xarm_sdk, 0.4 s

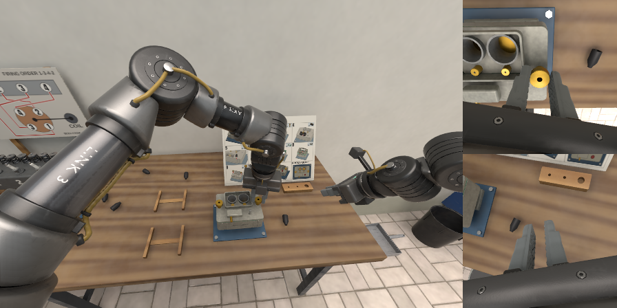R 520 -250 1036, 46 34 -82, 59 -81 0, 14. L 509 -39 977, 0 0 -100, -4 -100 0, 24. Base. Camera 136 10 1475, 77 9 -63, 12 -99 0
right.set_servo_cartesian([520.4, -249.7, 1035.6, 180.0, -35.0, 36.3])
right.set_gripper_position(106)
left.set_servo_cartesian([509.3, -38.5, 977.5, 180.0, -0.2, -2.4])
left.set_gripper_position(184)
base.move(0.0, 0.0, 0.0)

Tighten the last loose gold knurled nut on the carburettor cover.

right.set_servo_cartesian([519.7, -249.7, 1035.8, 179.9, -35.1, 36.4])
left.set_servo_cartesian([507.4, -38.2, 977.2, 180.2, -0.1, -55.6])
left.set_gripper_position(0)
